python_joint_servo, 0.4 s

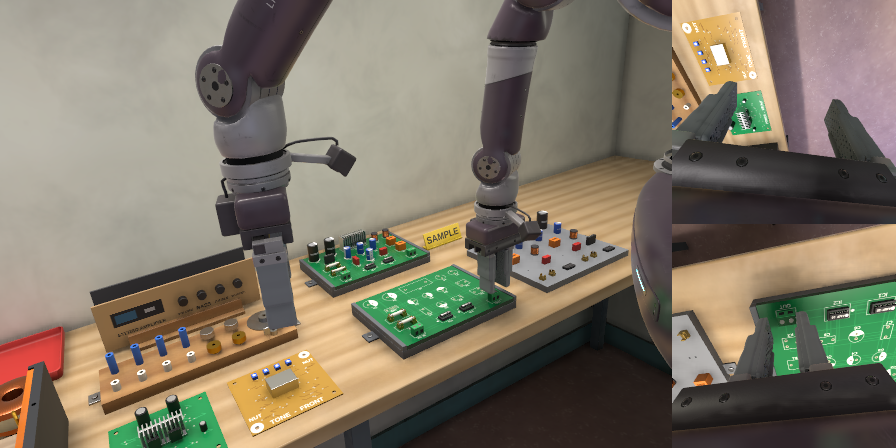R joints 10 18 61 94 0 7 24, 338 -238 46, 0 0 -100, 56 83 0, 27. L joints -1 37 -2 99 0 46 37, 494 179 235, 0 0 -100, -59 81 0, 94. Torso joints 756. Base. Camera 205 538 482, 47 -81 -36, -88 -46 -11
right.servo_j([0.175, 0.308, 1.062, 1.643, -0.005, 0.127, 0.424])
right.gripper.move(0.027)
left.servo_j([-0.022, 0.639, -0.027, 1.730, 0.003, 0.802, 0.647])
left.gripper.move(0.094)
torso.move(0.756)
base.move(0.000, 0.000, 0.000)

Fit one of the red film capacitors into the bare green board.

right.servo_j([0.447, 0.243, 1.065, 1.675, -0.005, 0.159, 0.162])
right.gripper.move(0.030)
left.servo_j([-0.023, 0.638, -0.029, 1.728, 0.003, 0.806, 0.647])
torso.move(0.755)
